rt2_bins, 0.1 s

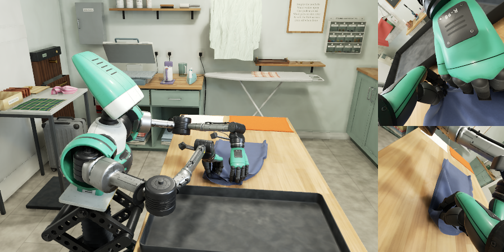R 472 74 172, 1 3 -100, 31 95 3, 0, tips 15 50 123, 22 62 126, 4 60 126, -13 54 122, -28 56 109. L 581 57 167, 0 5 -100, -6 100 5, 0, tips 18 -39 124, 26 -50 125, 5 -51 124, -12 -47 122, -27 -49 110. Base. Camera 482 -1138 879, -7 93 -37, 100 8 0

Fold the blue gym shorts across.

0 128 128 128 128 128 128 255 128 128 128 128 128 128 128 128 128 128 128 128 128 128 128 128 128 128 128 128 128 255 128 128 128 128 128 128 128 128 128 128 128 128 128 128 128 128 128 128
